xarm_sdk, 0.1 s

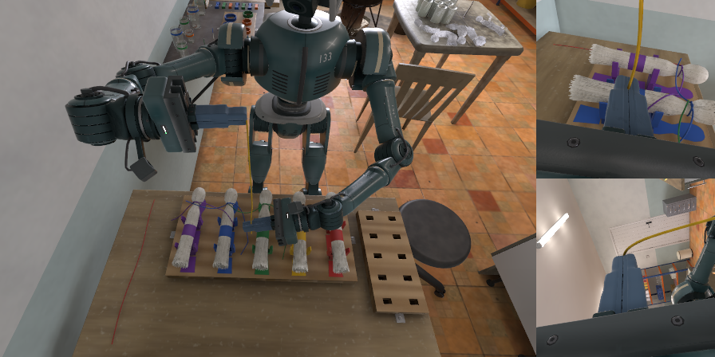R 536 -140 493, -9 100 0, -1 -1 -100, 0. L 559 -139 140, 9 -97 -22, -99 -7 -11, 0. Base. Camera 838 -95 771, -56 1 -83, -2 100 2
right.set_servo_cartesian([535.9, -139.7, 492.5, -90.3, 0.8, 5.2])
right.set_gripper_position(0)
left.set_servo_cartesian([559.0, -139.1, 139.8, -154.5, -75.7, -111.0])
left.set_gripper_position(0)
base.move(0.0, 0.0, 0.0)

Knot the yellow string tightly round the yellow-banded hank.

right.set_servo_cartesian([535.8, -139.8, 492.6, -90.3, 0.8, 5.2])
left.set_servo_cartesian([559.1, -139.1, 143.8, -129.4, -69.9, -137.5])
left.set_gripper_position(1)
